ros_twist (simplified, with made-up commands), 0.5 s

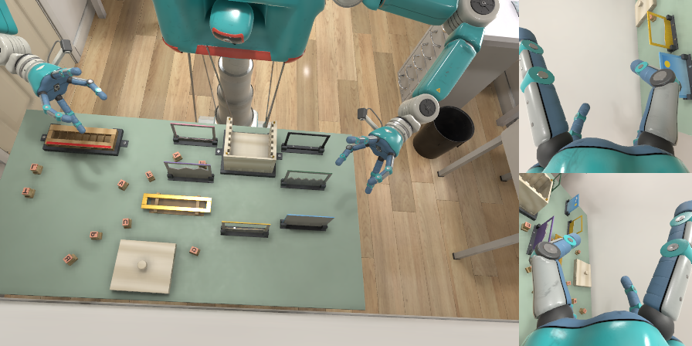R 407 -312 313, 51 85 -16, 84 -45 30, 83, tips 0 -51 123, 96 0 109, 0 45 123, -96 0 109. L 498 312 287, 71 -68 -20, -66 -53 -54, 84, tips 0 52 124, 96 0 109, 0 -46 124, -96 0 109. Base. Camera 804 46 957, -39 6 -92, -5 100 8

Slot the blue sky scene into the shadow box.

right_twist: {linear: {x: 0.006, y: 0.063, z: -0.061}, angular: {x: -0.35, y: 0.09, z: -0.32}}
right_gripper: {position: 0.045}
right_thumb: {thumb_x: 0.000, thumb_y: 0.031, thumb_z: 0.000}
right_index: {index_x: 0.000, index_y: 0.000, index_z: 0.000}
right_middle: {middle_x: 0.000, middle_y: -0.037, middle_z: 0.000}
right_ring: {ring_x: 0.000, ring_y: 0.000, ring_z: 0.000}
left_twist: {linear: {x: 0.032, y: 0.018, z: -0.046}, angular: {x: 0.49, y: 0.15, z: 0.25}}
left_gripper: {position: 0.046}
left_thumb: {thumb_x: 0.000, thumb_y: -0.031, thumb_z: 0.000}
left_index: {index_x: 0.000, index_y: 0.000, index_z: 0.000}
left_middle: {middle_x: 0.000, middle_y: 0.036, middle_z: 0.000}
left_ring: {ring_x: 0.000, ring_y: 0.000, ring_z: 0.000}
cmd_vel: {linear: {x: 0.000, y: 0.000}, angular: {z: 0.000}}
